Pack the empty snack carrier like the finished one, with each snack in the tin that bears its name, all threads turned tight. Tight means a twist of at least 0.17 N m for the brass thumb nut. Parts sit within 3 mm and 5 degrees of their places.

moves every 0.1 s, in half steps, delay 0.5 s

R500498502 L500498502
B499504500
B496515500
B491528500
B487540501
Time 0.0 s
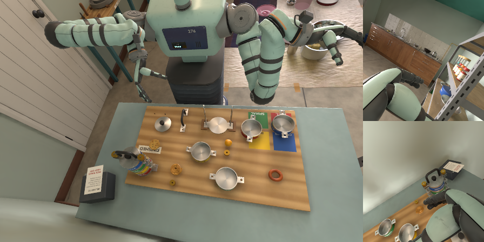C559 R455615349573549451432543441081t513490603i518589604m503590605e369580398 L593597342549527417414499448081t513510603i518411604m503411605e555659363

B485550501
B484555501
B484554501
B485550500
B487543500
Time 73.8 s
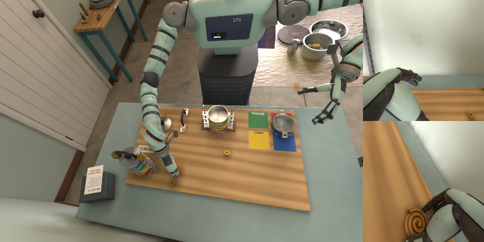C559 R457689296500600500534500406031t513510605i513568606m505537560e433646389 L576633327424565493494504600081t513516600i518405601m504404602e657594408

R500480504
R502462506
R514452520500504500500
R531448535500510500500
R545444549500514500500
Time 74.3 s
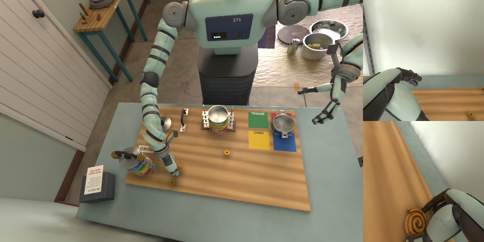C559 R457689296500600500534500406030t512510605i513568606m505537558e433646389 L576633327424565493494504600081t513516600i518405601m504404602e657594408

R557436559500516498500
R561434565500516498500
R561436565502518500500
R561436565502518500500
R561434565500518500500
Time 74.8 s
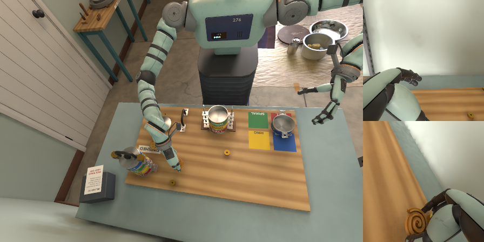C559 R462679301500600500529500404030t512510605i513568606m505537558e429644391 L576633327424565493494504600081t513516600i518405601m504404602e657594408

R561434565502518500500
R561434565502518498500
R563438565502518498500
R565442569502518500500
R567448571502518500500
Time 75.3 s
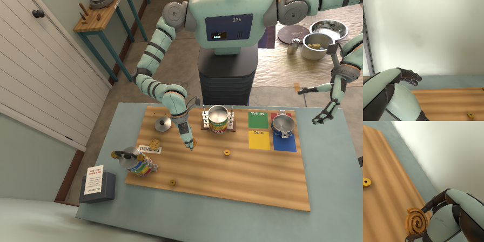C559 R479661318500600499513499401030t512510605i513568606m505537558e425641392 L576633327424565493494504600081t513516600i518405601m504404602e657594408

R565456569502518500500
R553482557502516500500
R537512541502512500500
R518544524e518528494
R504566508
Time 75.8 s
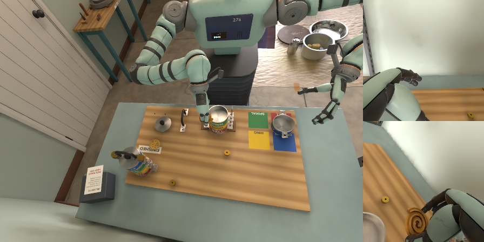C559 R497646335500600499495499400030t512510605i513568606m505537558e430628384 L576633327424565493494504600081t513516600i518405601m504404602e657594408

R498562502500500498500
R498542502
R500520504
hold
hold
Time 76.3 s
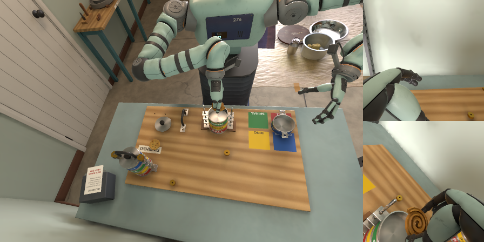C559 R508649346499600500485500401030t512510605i513568606m505537558e438617378 L576633327424565493494504600081t513516600i518405601m504404602e657594408

hold
hold
hold
R496504502
R494512502
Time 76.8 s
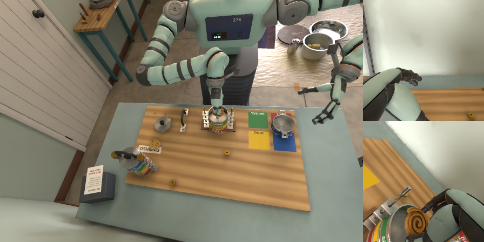C559 R508658346500600500485500401030t512510605i513568606m505537558e438626379 L576633327424565493494504600081t513516600i518405601m504404602e656594408

R494516502
R496516502
R498514502
R500512502t500503500i500497500
Rt500501500i500499500
R498500502t500499500i500501500
Rt500499500i500501500
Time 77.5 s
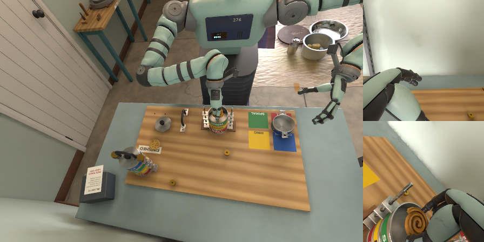C559 R507660346500600500485500401030t512510605i513568606m505537558e437629380 L576633327424565493494504600081t513516600i518405601m504404602e656594408

Rt500498500i500502500
Rt500497500i500503500
Rt500496500i500503500
Rt500497500i500503500m500500501
hold
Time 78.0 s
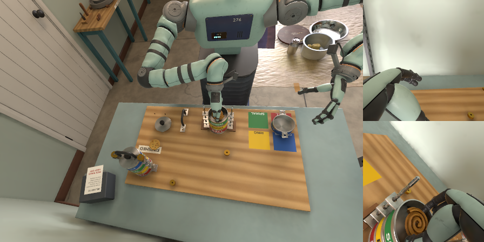C559 R507664346500600500485500401031t512509605i513569606m505537558e437631381 L576633327424565493494504600081t513516600i518405601m504404602e656594408

Rt500502500i500500499m500500505 L500498506500502500500
R498494504t500504500i500498500 L500502506496508498500
R498490504t501500500i500501500 L500510508492516492500
R500476502t500504500i500496500m501500500 L500520510488530486500
R500456502t500501500i500499500m500499500e504474492 L500526512484540482500
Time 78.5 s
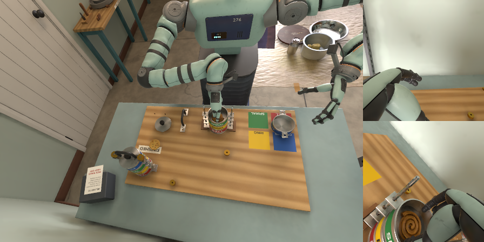C559 R507664346500600500485500401036t512506605i513572606m505537558e437631381 L576633327424565493494504600081t513516600i518405601m504404602e656594408

R500432502i500498500e504452488 L498530514480546480500
R496414502t500504500i500497500m500500498e498434490 L496532514478550478500
R482412504498502496500t500501500i500498500m500501500e482440500 L496534514478552478500
R462424507496504488500t500503500i500496500m500500499 L494534514478552478500
R424452507494506476500t500498500i500501500m500500501 L494534514478550476500
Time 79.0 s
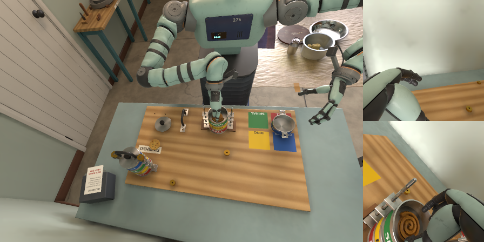C559 R507661346500600500485500401034t513508605i513571606m505537562e437629380 L576636328427569499508510599081t513516600i518405601m504404602e658601407

R392476508489508466500m500500501e390562584 L494534514478550476500
R378488510487510460500e390582610 L494534514480550476500
R378490510487510460500e402578626 L494534514480550478500
R380490512487510462500e421572636 L496536514480550478500
R382490510487510462500e443568637 L498536516478550476500
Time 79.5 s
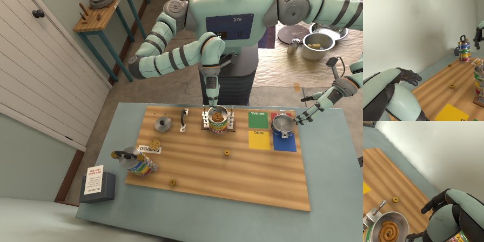C559 R504641346504600498483499401029t513511605i513567606m505537561e433615380 L576647332445582514555523581081t513516600i518405601m504404602e657625402

R382492508487510462500e467570631 L498534516478550478500
R382492510489510462500e490572614 L498534516480550478500
R388494510489510464500e508566590 L498532514482546478500
R400496508489510466500e515558568 L498530512484540480500
R424498505491510474500e515542542 L498522510488530486500
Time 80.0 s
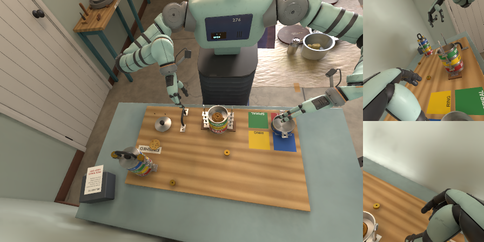C559 R473636348539591485474495404031t513509605i513569606m505537562e406633411 L576658335472595516590520540081t513516600i518405601m504404602e651634394

R450498505496506484500e512526522 L498512508490520492500
R478498502498502492500e508512508 L500504506494510496500
Re502504500 L502500504
hold
R500498502
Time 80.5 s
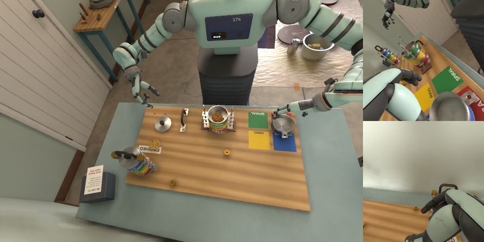C559 R443633351565570471464495407031t513509605i513569606m505537562e403650440 L576668338496600504600505493081t513516600i518405601m504404602e646637388

hold
hold
R502498502 L500496500
L500496498
hold
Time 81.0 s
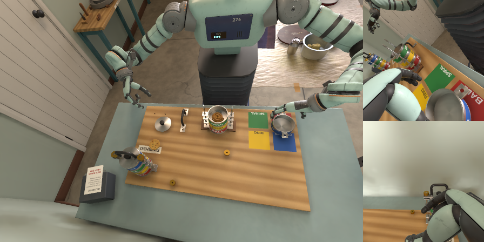C559 R437633351570564468461496408031t513509605i513569606m505537562e404654443 L576671339500600500599500483081t513516600i518405601m504404602e646638387

hold
hold
L500518504
L502538504502500500500
L502542502
L500540502
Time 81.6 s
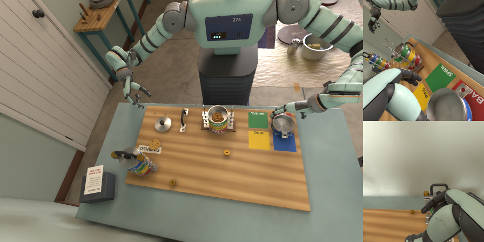C559 R437633351569564468461496408031t513509605i513569606m505537562e405654443 L576670339500600500599500483081t513516600i518405601m504404602e645638386

L500538502
L500530502t500497502i500502502m500503502
L502516502t500492504i499507504m500509503
Lt500488504i499513505m500513503
L500498502t500487502i500515503m500512501
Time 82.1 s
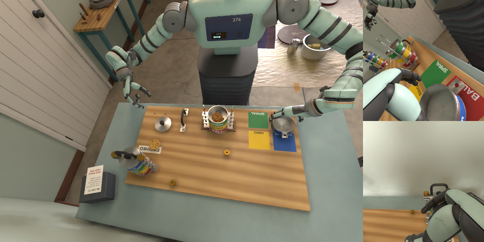C559 R437633351569564468461496408031t513509605i513569606m505537562e405654443 L576678339500600501599501483081t513516600i518405601m504404602e644642388

Lt500498500i500509501m500506500
Lt500498501i500498500m500501501
L500498502t500489503i500500501m500502501
L500500502t501480504i499506502m500505501
Lt501480503i499510502
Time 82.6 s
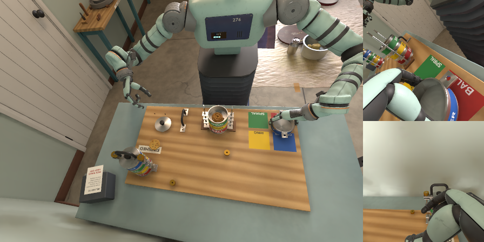C559 R437633351569564468461496408031t513509605i513569606m505537562e405654443 L576684339500600501599500484081t513509603i518413605m504414605e643645389

L500502502t500478503i499515503m500512500
L500504502
L500504502
L500506500i500513503
hold
